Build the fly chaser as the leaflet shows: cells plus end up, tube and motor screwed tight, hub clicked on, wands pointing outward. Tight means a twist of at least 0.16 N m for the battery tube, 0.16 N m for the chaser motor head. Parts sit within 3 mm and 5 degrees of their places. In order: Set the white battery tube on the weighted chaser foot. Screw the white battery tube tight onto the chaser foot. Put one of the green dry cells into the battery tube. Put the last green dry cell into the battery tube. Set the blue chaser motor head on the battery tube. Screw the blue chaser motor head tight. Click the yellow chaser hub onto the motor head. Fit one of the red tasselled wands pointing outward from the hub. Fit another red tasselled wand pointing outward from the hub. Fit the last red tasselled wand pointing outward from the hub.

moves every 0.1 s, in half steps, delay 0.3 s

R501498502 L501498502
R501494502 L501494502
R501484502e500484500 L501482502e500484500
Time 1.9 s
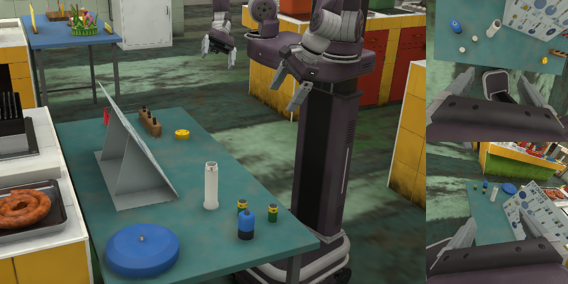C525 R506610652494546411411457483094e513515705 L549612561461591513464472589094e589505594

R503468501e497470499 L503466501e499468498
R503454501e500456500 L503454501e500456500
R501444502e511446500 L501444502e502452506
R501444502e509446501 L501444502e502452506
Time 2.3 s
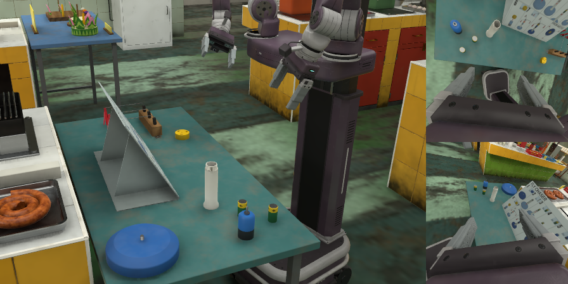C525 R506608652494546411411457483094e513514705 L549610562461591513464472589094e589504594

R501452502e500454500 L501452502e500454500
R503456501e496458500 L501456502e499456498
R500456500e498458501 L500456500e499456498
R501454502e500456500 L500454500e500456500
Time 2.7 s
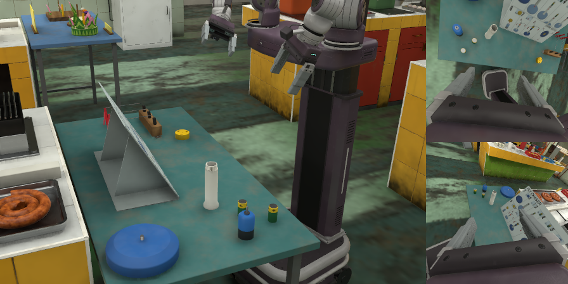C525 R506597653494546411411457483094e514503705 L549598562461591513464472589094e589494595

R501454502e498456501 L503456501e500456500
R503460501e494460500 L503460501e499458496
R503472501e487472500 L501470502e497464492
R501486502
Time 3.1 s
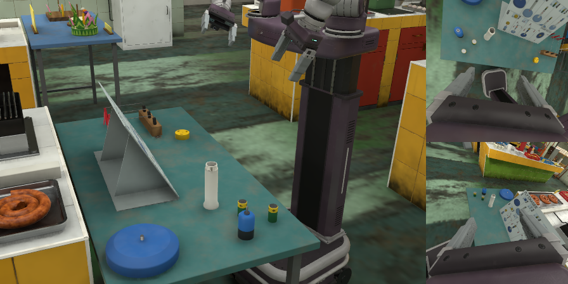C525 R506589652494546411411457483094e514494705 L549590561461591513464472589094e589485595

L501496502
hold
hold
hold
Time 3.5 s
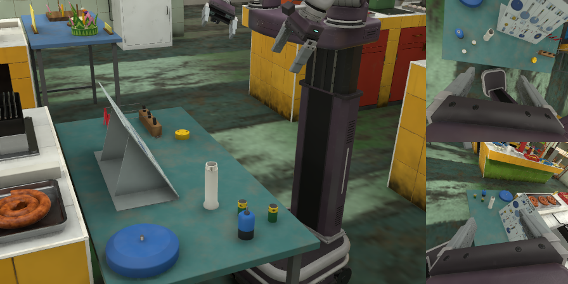C525 R506583653495546411411457483094e512488705 L549585562461591513464472589094e588478593

hold
B505501505
B515502513
B526503522
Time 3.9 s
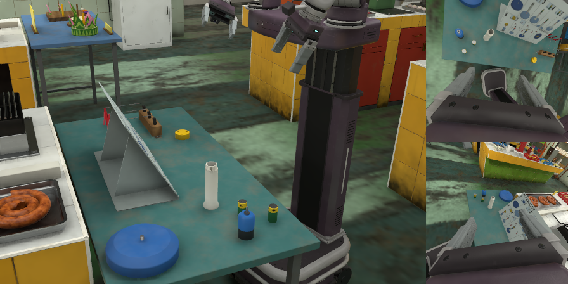C525 R506583653494546411411457483094e513488705 L549585561461591513464472589094e589478594

B536504531
B546506540
B554507547
B560508551
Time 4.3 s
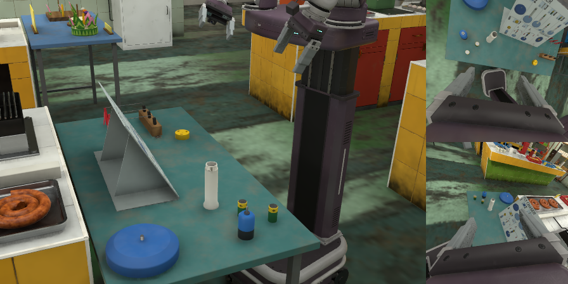C525 R503582645498545411412457480094e508488699 L550584556460591511460472587094e588478590

B563509555
B566510558
B567510558
B566510557
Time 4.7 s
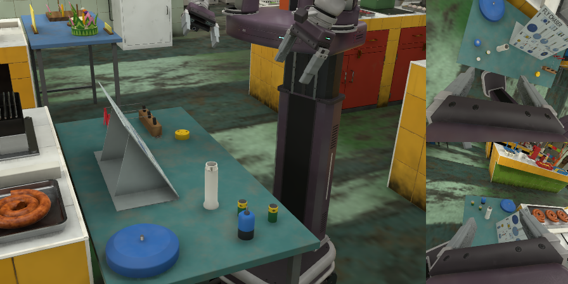C525 R492583620509546411415457469094e491488673 L550584537459591507450472582094e584478575

B562509554
B557508549
B550507543
B541506536
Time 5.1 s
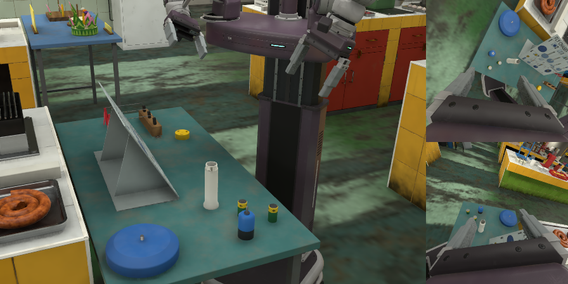C525 R484583580525546415422457454094e474488636 L555585509459591499436472571094e582478555

B531504528
B521502519
B511501509
hold
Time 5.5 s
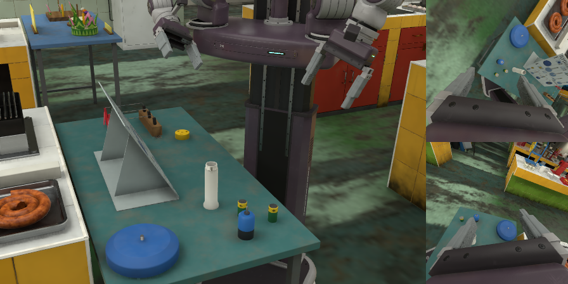C525 R483583556534546418428457446094e466488607 L561585493459591495429472564094e583478540

hold
hold
hold
hold
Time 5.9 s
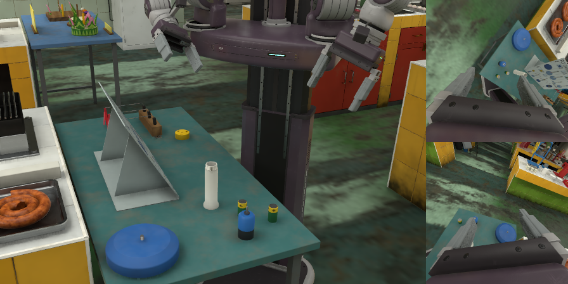C525 R483583548537546419430457443094e464488599 L564585488459591493426472561094e584478536

R503518501513502512476
R508538504528502524500e537478480 L501498502e500502500
R512552508539506530500
R510558509546512532500e571476472
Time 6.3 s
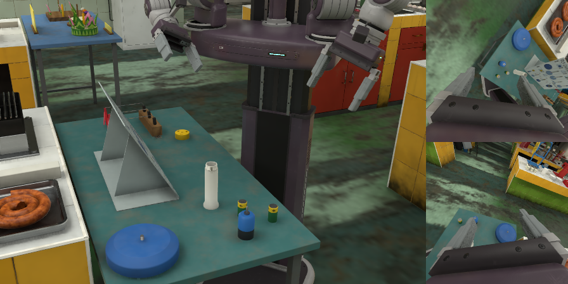C525 R483583549537547419430457443092e464488598 L564585489459591493426472561094e584478536

R510558509550518531500e579482471
R509558512551522528500e576490468
R509556512551530522500e568500458
R509552514550532516500e557508453
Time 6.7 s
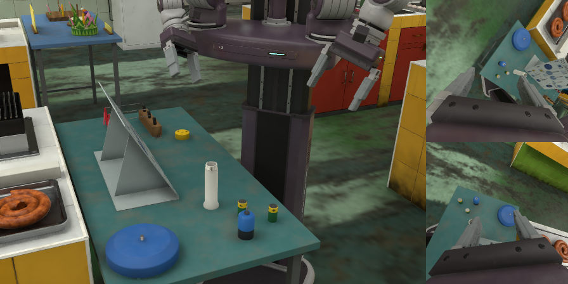C525 R485595549519574435435460435070e475484593 L564584489459591493426472561094e584478536

R511538513546520509500e536508459
R510526511539504503500e515508467
R506516511533494498500e504506464 Le499502498
R504516511533492496500e497506446 Le500504500
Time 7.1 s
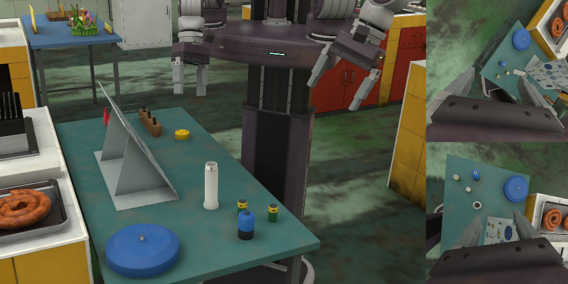C525 R486605551499592460428472437070e488484584 L564585489459591493426472561094e584478536

R503516509532492499500
R505520509532490499500
R512530508532462499500
R514542508531426497500
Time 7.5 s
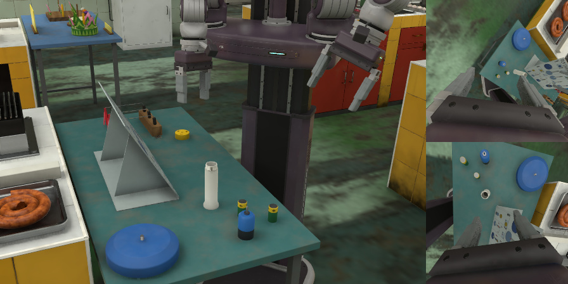C525 R488610553500599488429491430070e490485576 L564585489459591493426472561094e584478536

R513542506520412497500
R508532505508420497500
R507524502499428496500
R507524502496430495500
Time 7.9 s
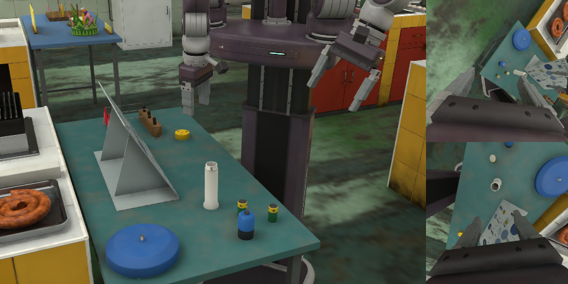C525 R490616554499600509451507413070e491490559 L564585488459591493426472561094e584478536

R506524500496432495500
R506524498498432494500
R506524500499432496500
R508524499499434496500
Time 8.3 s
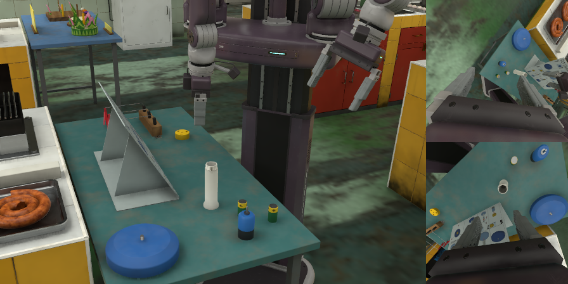C525 R492623554495599509511510401070e494497555 L564585489459591493426472561094e584478536

R508522499496434495500
R509524501498434494500
R509524501499434496500
R508524499499436496500
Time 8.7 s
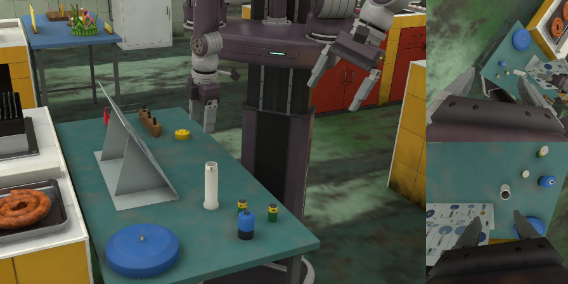C525 R494629553494600506556508418070e496502557 L564585489459591493426472561094e584478536

R508524499499436496500
R507524502499436496500
R507522502499436496500
R508522499500436496500
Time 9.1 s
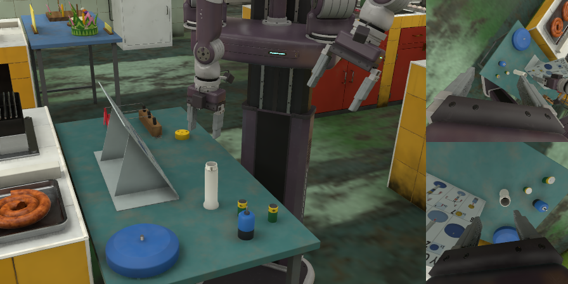C525 R496634553495600503588506453070e498508559 L564585489459591493426472561094e584478536

R509524501500436496500
R509524501500436496500
R509522501499438498500
R509524501499436498500
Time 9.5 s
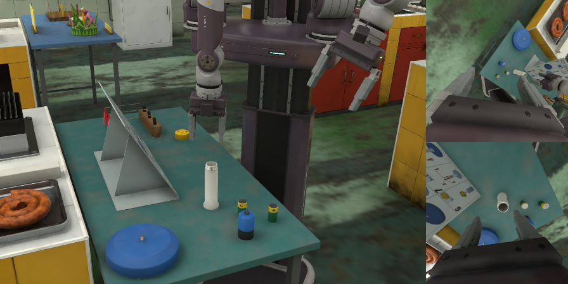C525 R498640552497600501600503498070e498513560 L564585489459591493426472561094e584478536

R511530500499422496500
R513536500500406496500
R513534500501410497500
R509528501501426497500
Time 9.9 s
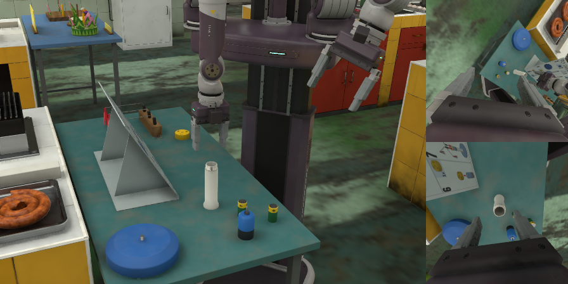C525 R500644552498600500593502538070e499518561 L564585489459591493426472561094e584478536

R505514502499456498500
R503504501
R501498502498498501500
hold
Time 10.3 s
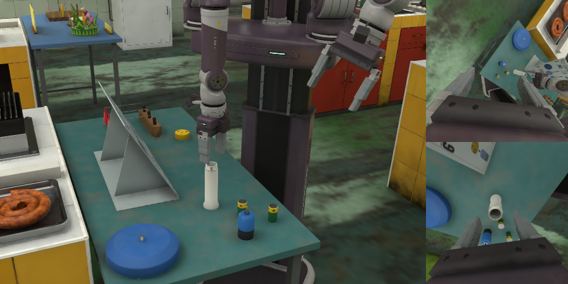C525 R502652552500600501549499587070e500525560 L564585489459591493426472561094e584478536

hold
hold
hold
hold
hold
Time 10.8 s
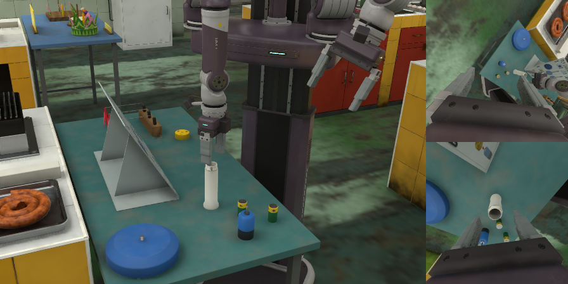C525 R502652552500600500547500588070e501526560 L564585489459591493426472561094e584478536

R500498504
R498498505
hold
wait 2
R499524503
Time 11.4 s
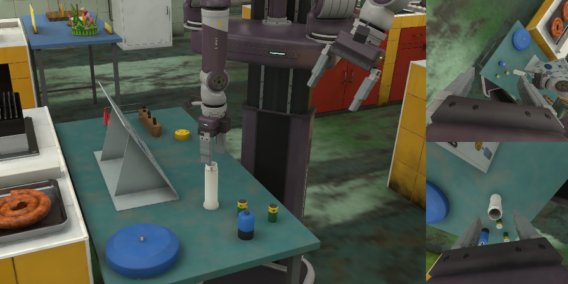C525 R502652552500600500547500588070e501526561 L564585489459591493426472561094e584478536

R496552501
R496566501
R496564501500500500500
R496556501
R496544501
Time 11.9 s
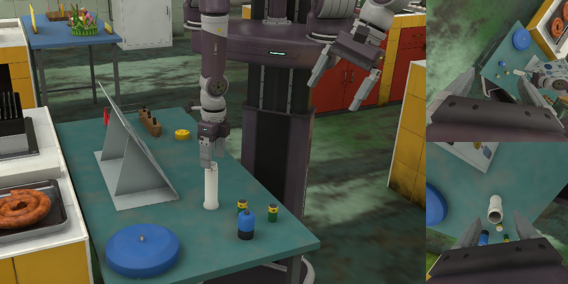C525 R502655552500600500547500588070e500531560 L564585489459591493426472561094e584478536

R498524501
hold
hold
R499500503500500500460
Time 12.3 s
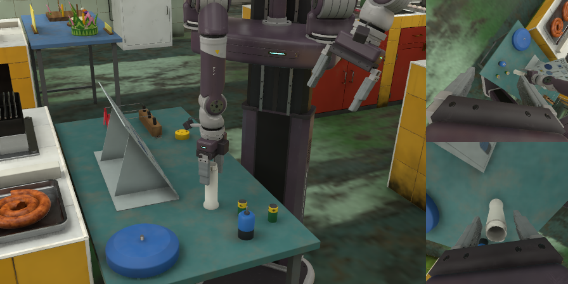C525 R501669552500600501547499588070e500543559 L564585489459591493426472561094e584478536

R499500503500500500460
R499498503500500500460
R501498502500500500490
R501498502500500500490
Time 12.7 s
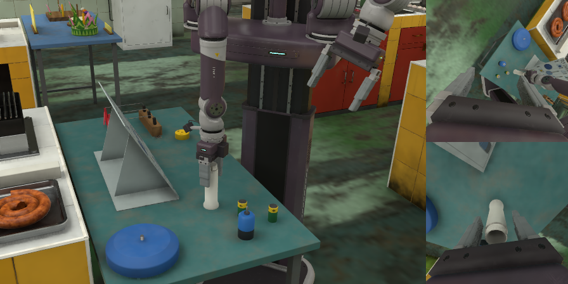C525 R501670552500600500547500588049e500544560 L564585489459591493426472561094e584478536

R499498503499500498490
hold
hold
hold
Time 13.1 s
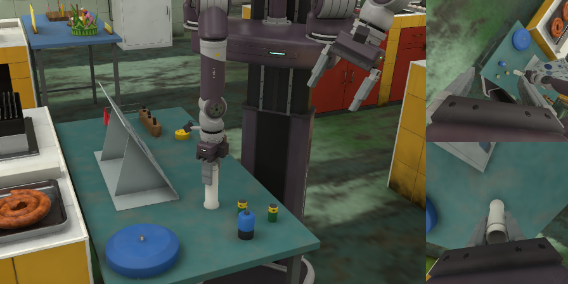C525 R501670552500600501547499588037e500544559 L564585489459591493426472561094e584478536

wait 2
R500466500
R496432495499494503500
R482422479500478511500
R465432464502460518500
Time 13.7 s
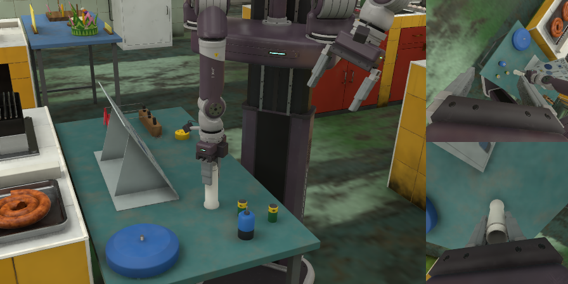C525 R501670552501600501547499588037e499544560 L564585489459591493426472561094e584478536

R453456449506444523500
R448480440511436524500
R449494436513432517500
R448494434513430506500
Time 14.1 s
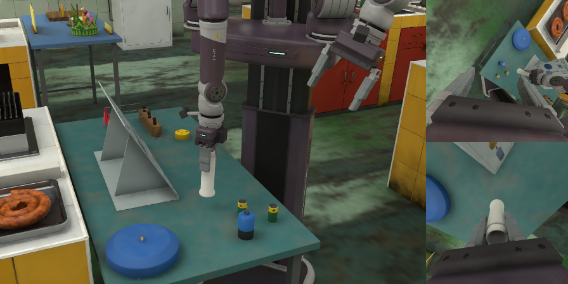C525 R498657547494600500533502594037e500531554 L564584489459591493426472561094e584478536

R449492438513432500500
R454492444513438500500
R460494449510442498500
R466494449508448493500
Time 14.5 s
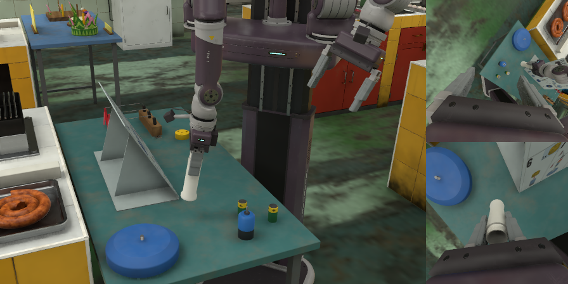C525 R487654534483598502487495599037e497528539 L564585488459591493426472561094e584478536

R471494449505450485500
R469494450504452482500
R462496444501452480500
R456496433499450479500
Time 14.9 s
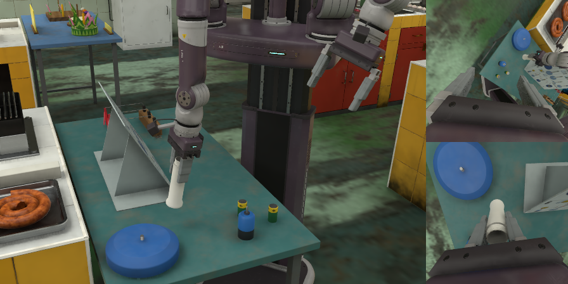C525 R479653522484599503448489585037e489529536 L564585489459591493426472561094e584478536

R452498426498456482500
R448502421496468489500
R450504427497480497500
R458504443498488501500
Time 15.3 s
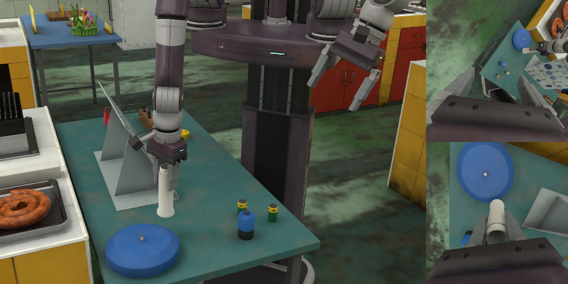C525 R471652510496600502421495562037e478532537 L564585489459591493426472561094e584478536

R472500465
R489500487
R497498499
hold
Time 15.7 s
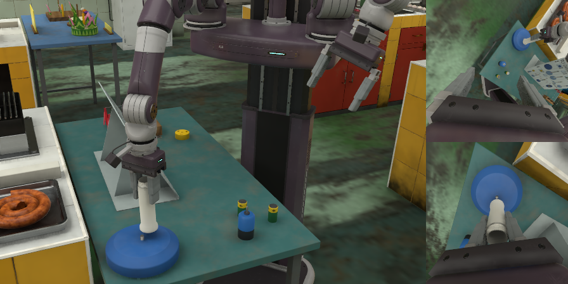C525 R462653496501600501412500548037e472543538 L564585489459591493426472561094e584478536

hold
hold
hold
hold
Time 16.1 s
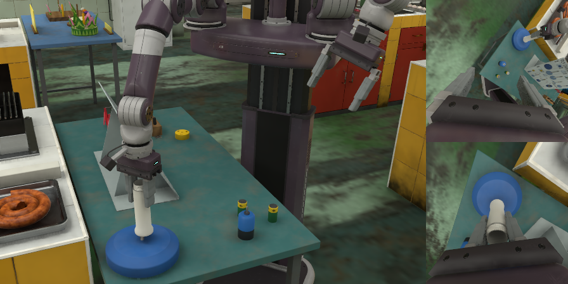C525 R459653493500600500412500547037e471545538 L564585489459591493426472561094e584478536

R495502498
R491506493
R493510492
R497512497
R500516500
R501516502500508500500
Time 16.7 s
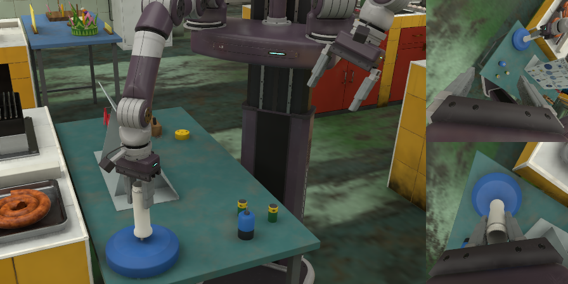C525 R458654492500600501412500547037e471547538 L564585489459591493426472561094e584478536

R501508502500546500500
R497502499498588501500
R497502499499612503500
R499502498501616502500
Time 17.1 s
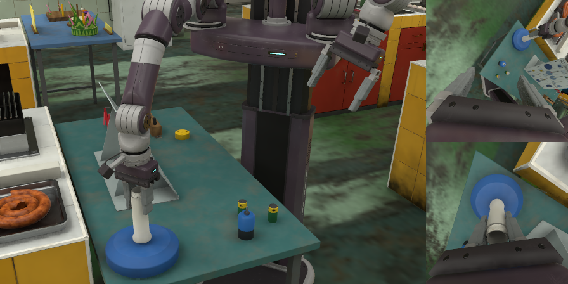C525 R458657492500600501413500549037e471551538 L564585489459591493426472561094e584478536

R499502498501618502500
R499502498501618504500
R499502498501618504500
R499502498503616503500
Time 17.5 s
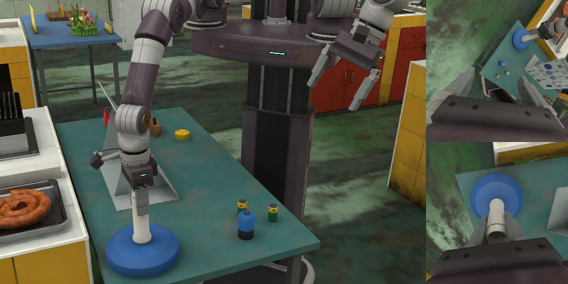C525 R458657492501600500466500594037e471551539 L564585489459591493426472561094e584478536

R499502496503616501500
R499502496503618501500
R499502496503618501500
R499502496503616501500
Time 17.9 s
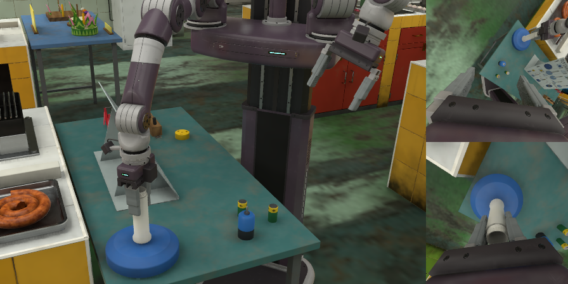C525 R458657492501600499538500593037e471550538 L564584489459591493426472561094e584478536

R499502496502616499500
R498502494500618500500
R498502494500618500500
R496502495501618502500
